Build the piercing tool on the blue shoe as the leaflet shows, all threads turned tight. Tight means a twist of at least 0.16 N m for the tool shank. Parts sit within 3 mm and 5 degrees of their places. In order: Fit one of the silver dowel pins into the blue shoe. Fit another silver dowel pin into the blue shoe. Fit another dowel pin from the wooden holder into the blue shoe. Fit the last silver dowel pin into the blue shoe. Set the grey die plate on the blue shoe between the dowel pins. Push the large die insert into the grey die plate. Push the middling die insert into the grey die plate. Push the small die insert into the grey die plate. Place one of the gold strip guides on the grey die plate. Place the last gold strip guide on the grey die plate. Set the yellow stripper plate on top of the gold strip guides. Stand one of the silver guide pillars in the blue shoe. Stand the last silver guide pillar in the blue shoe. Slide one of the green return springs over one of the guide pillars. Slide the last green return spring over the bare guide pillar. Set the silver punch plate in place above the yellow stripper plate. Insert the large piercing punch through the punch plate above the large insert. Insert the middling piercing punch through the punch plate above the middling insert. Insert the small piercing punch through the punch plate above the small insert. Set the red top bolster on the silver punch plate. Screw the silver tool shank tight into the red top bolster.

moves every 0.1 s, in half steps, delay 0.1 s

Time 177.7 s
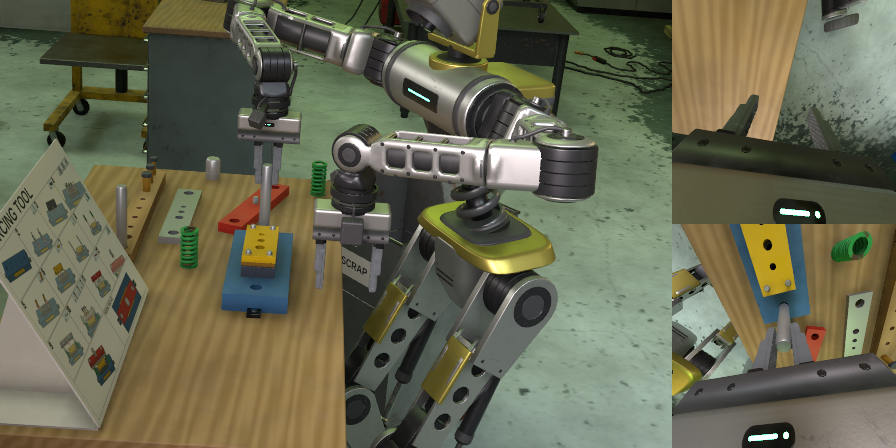C523 R481673707500600500400500499019e464612777 L518676610500600500600500501068e586614586

hold
R500502500
R501506498
R501508498
R500510500
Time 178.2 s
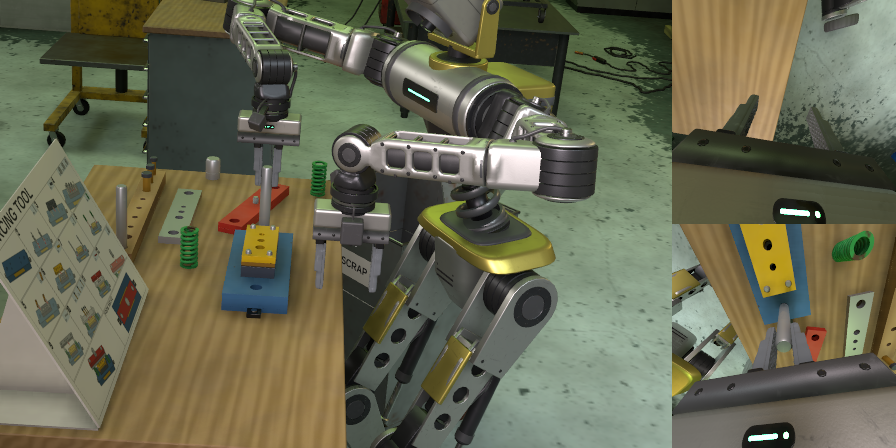C523 R481675707500600500400500499019e464612776 L518676610500600500600500501068e586614586

R500512500
R500514500
R500516500
R500516500
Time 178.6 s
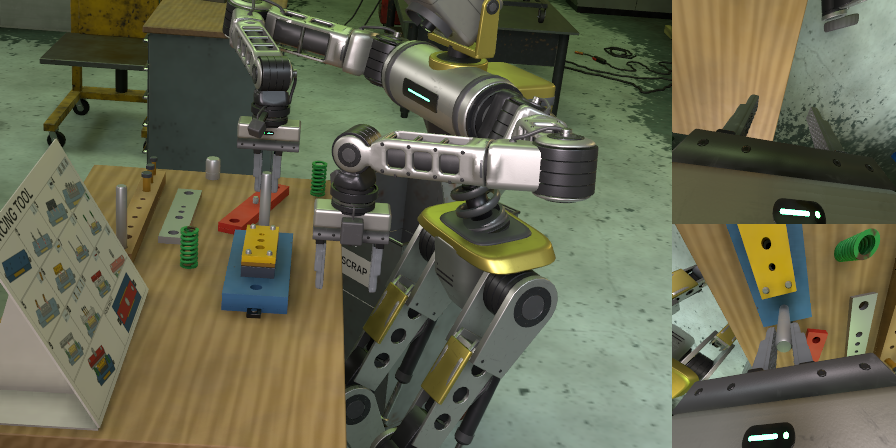C523 R481678707500600500400500499019e463614776 L518676610500600500600500501068e586614586

R500516503
R500516503
R500516503
R500518503
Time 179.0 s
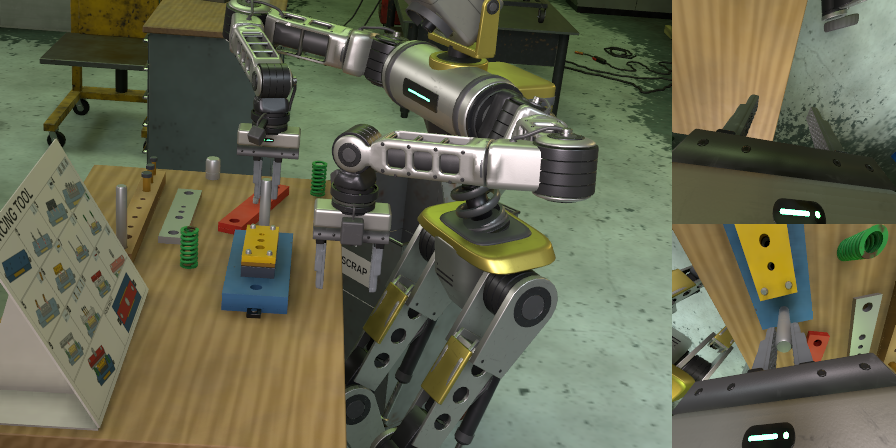C523 R481681707500600500400500499020e463616776 L518676610500600500600500501068e586614586

R500524503
R500528503
R500530503
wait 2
R500516503
R500506500501500498510
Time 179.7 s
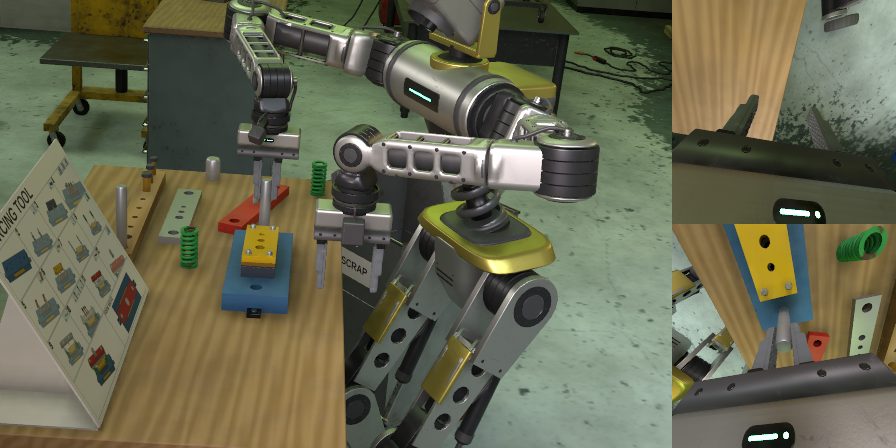C523 R481681707500600499400499498020e463616776 L518676610500600500600500501068e586614586

R500502500501500498509
hold
hold
R500496500
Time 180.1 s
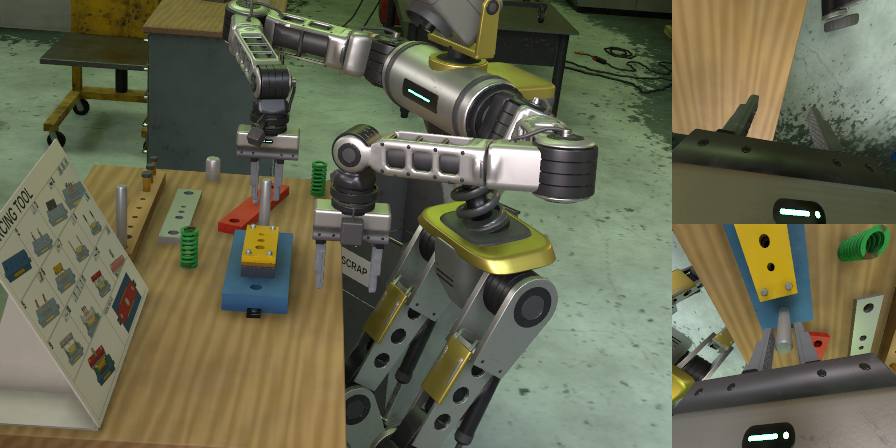C523 R481681707500600500400500498029e463616776 L518676610500600500600500501068e586615586

R498488499
R500474500
R500448500e506468502
R494428498
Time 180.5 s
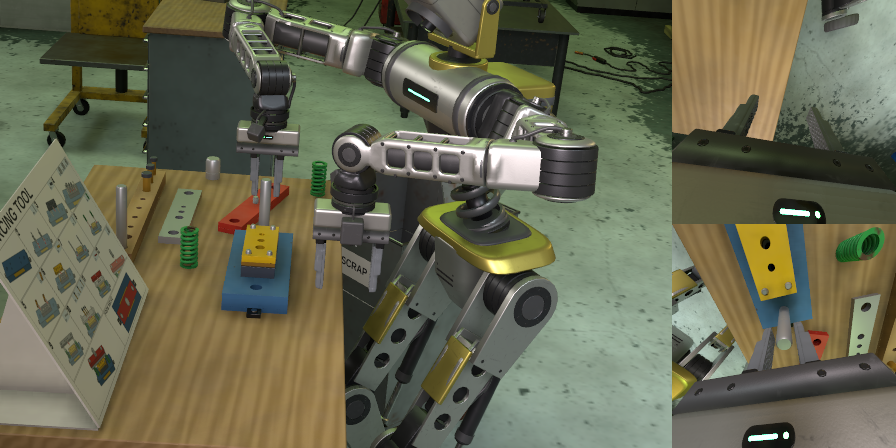C523 R481678707500600500400500499029e463615776 L518676610500600500600500501068e586614586

R471430489
R446448483
R421472476
R406488470
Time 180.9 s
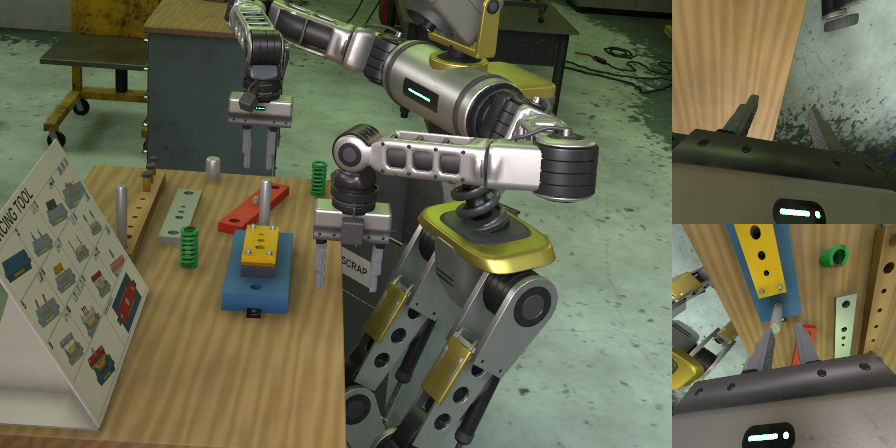C523 R475665705500600500400500499029e464609776 L518676610500600500600500501068e586614586

R398498467
R397500469500500503507
R397498469
R397498469e494500449
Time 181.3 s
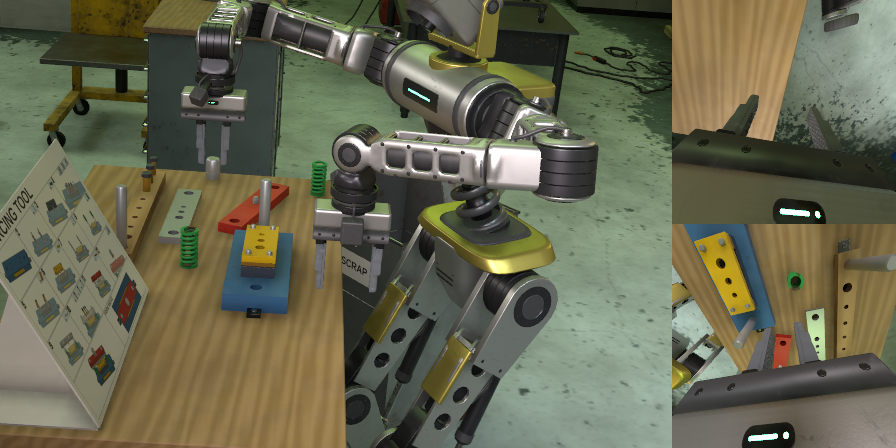C523 R455663698500600500400500499030e463610770 L518676610500600500600500501068e586614586

R396500468500500500500e496502440
R398498467e499504433
R403502471
R412508472
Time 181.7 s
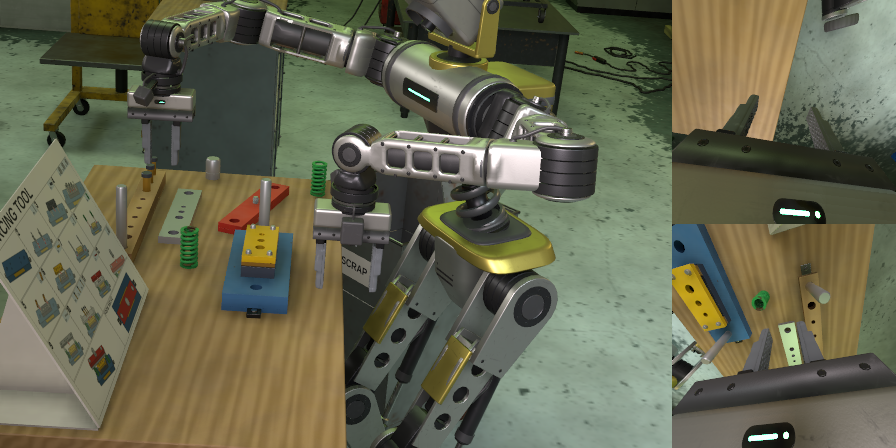C523 R433662692501600500400501499036e462611757 L518676610500600500600500501068e586614586

R438522480
R466532488
R485530497
R494518498
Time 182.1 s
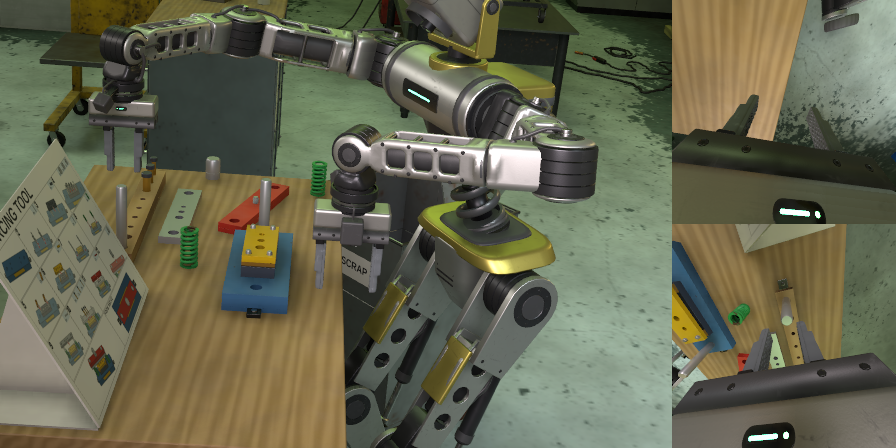C523 R419666687501600500400501499036e463614745 L518676609500600500600500501068e586614586

R498510499
hold
R500502500
hold
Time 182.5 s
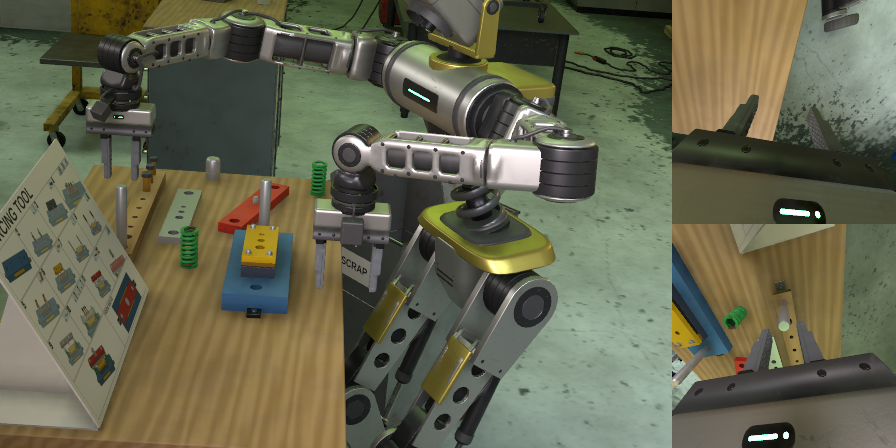C523 R419669687500600500400500498036e462615744 L518676610500600500600500501068e586614586

hold
R500510500
R500522500
R500536500
R502544501
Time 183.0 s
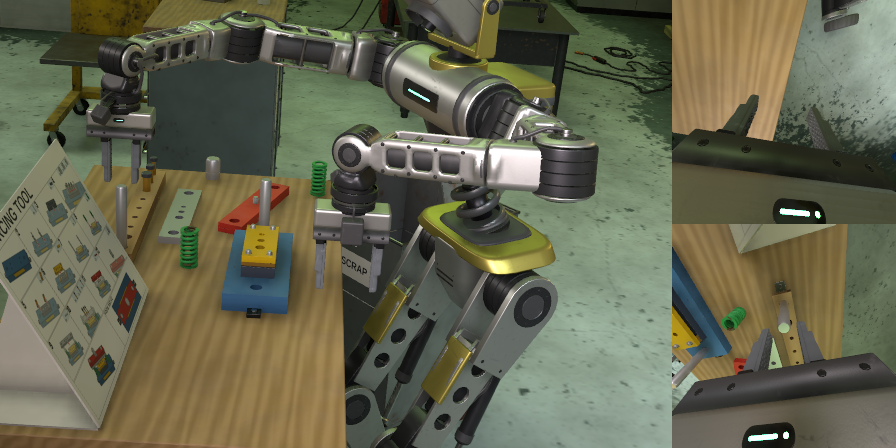C523 R419671687500600500400500499036e462617745 L518676610500600500600500501068e586614586

R503544500
R500534500
R500522500
R500512500
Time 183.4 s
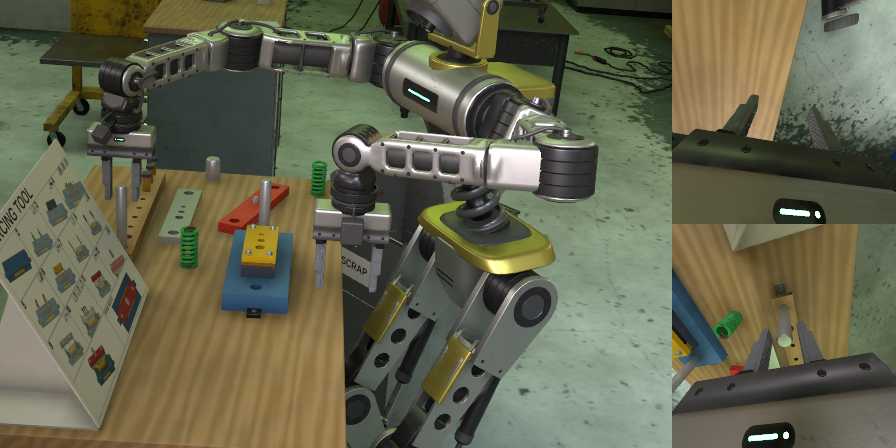C523 R419679687500600500400500499036e462621745 L518676610500600500600500501068e586614586

hold
R500502500
R500500500500500500474
hold
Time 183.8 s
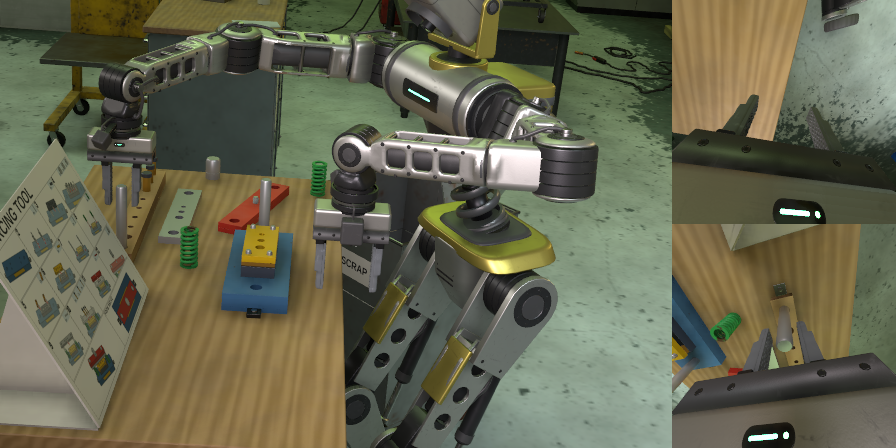C523 R419681687500600500400500499036e462621745 L518676610500600500600500501068e586614586

hold
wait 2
R500490500
R500476500
R501456498
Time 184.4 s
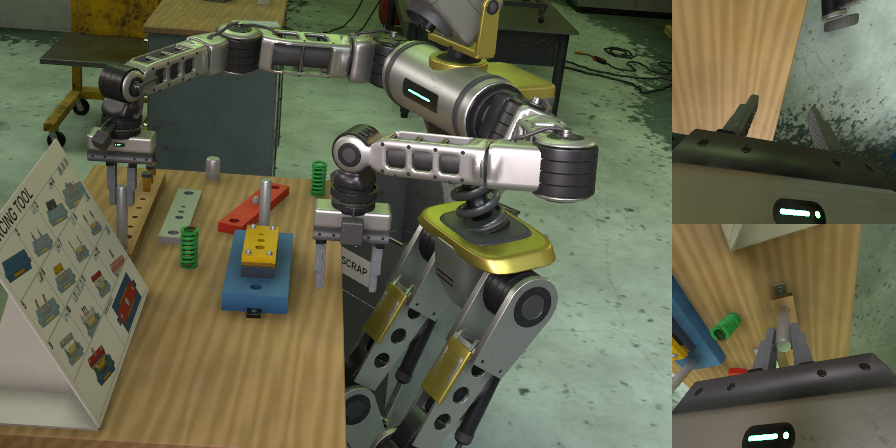C523 R419681687500600500400500498019e462621745 L518676610500600500600500501068e586615586

R505444496
R526440484
R552446471
R575462460
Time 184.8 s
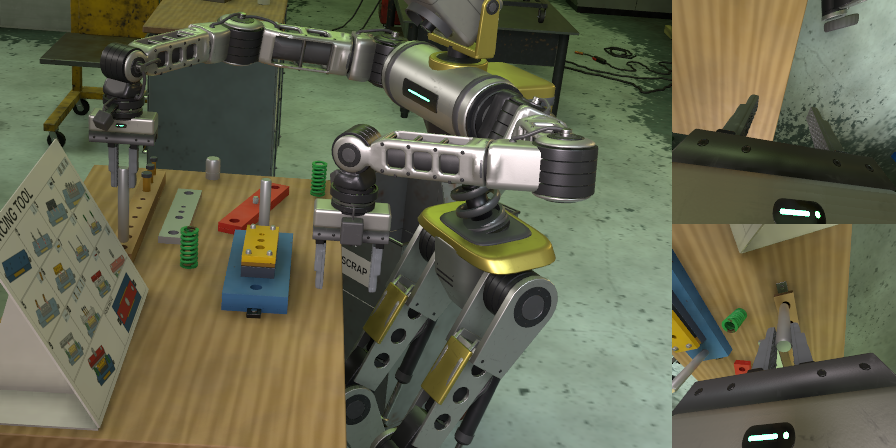C523 R421671686500600500400500499019e462616745 L518676610500600500600500501068e586614586

R587478456
R592486453
R594486451
R595486449
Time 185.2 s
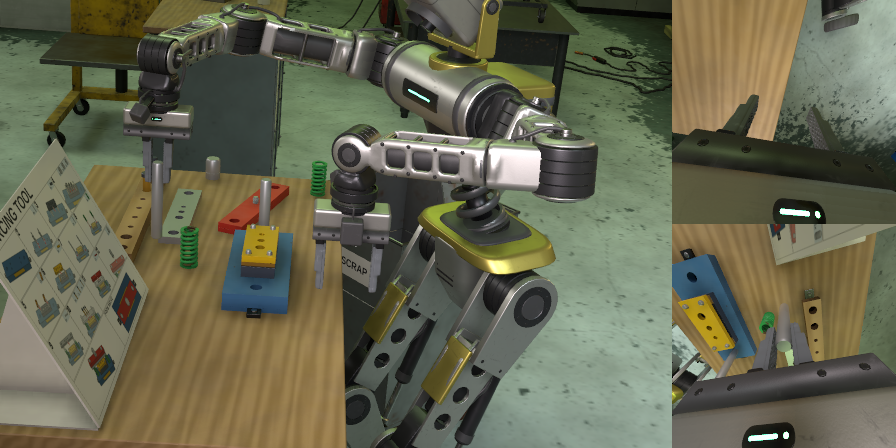C523 R438665677500600500400500499019e463612745 L518676610500600500600500501068e586614586

R594486451e512480469
R594486451
R594486451
R594488451
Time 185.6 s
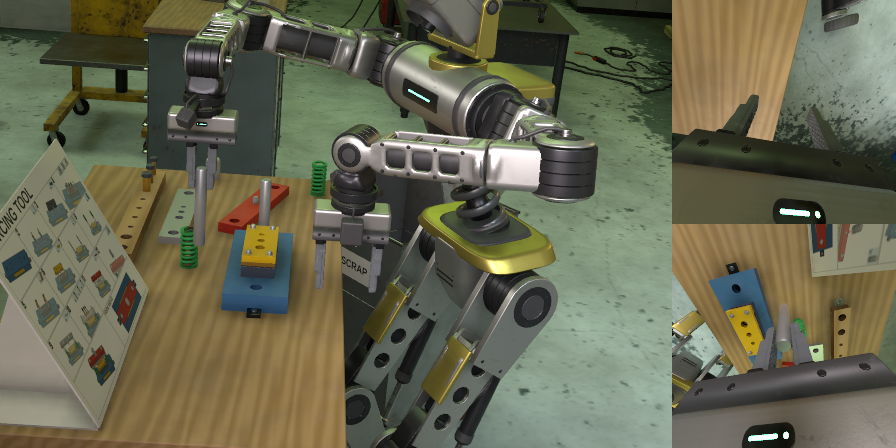C523 R458663667500600500400500499019e465609738 L518676610500600500600500501068e586615586

R590492453
R579516458
R563542466
R537554482
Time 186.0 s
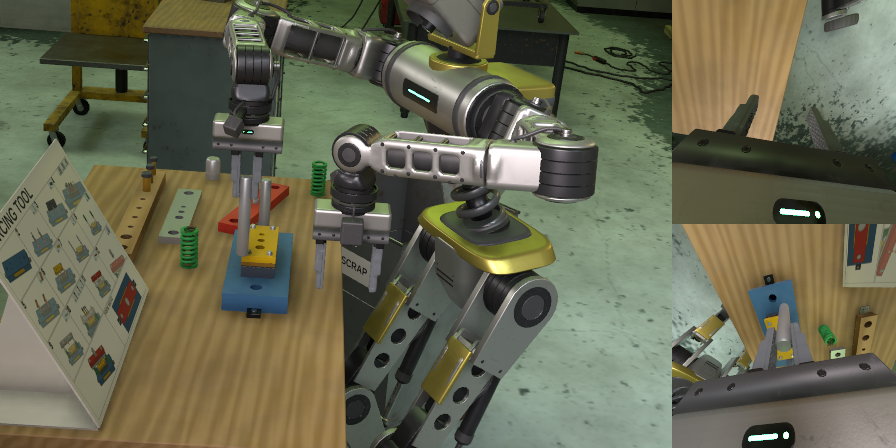C523 R477662657500600500400500499019e469607728 L518676609500600500600500501068e586615586

R512546494
R500530500
R499514502
R500506500
